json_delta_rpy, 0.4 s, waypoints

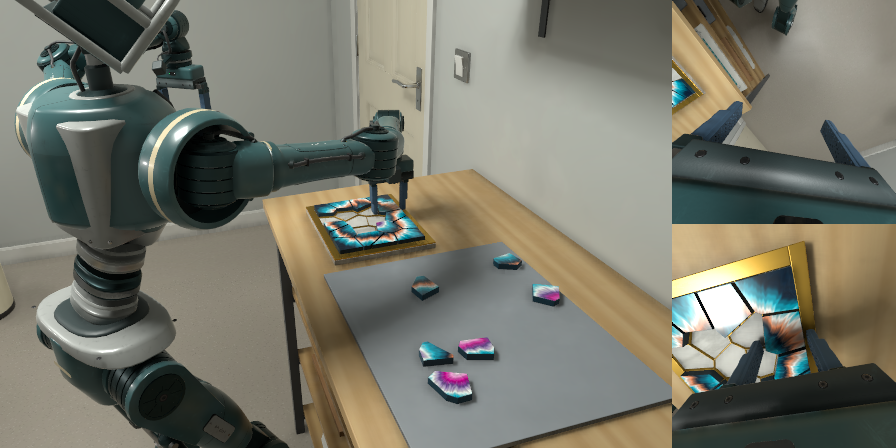R 606 -160 34, 0 0 -100, 82 -57 0, 61. L 354 254 258, 0 0 -100, -23 97 0, 110. Base. Camera -420 -891 619, 67 59 -45, 65 -76 -4

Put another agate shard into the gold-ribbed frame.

{"right": {"position": {"x": -3.8, "y": -4.6, "z": 13.1}, "rotation": {"roll": 0.0, "pitch": 0.0, "yaw": 1.8}}, "base": {"forward": -0.1, "left": 0.0, "turn_left": 0.0}}
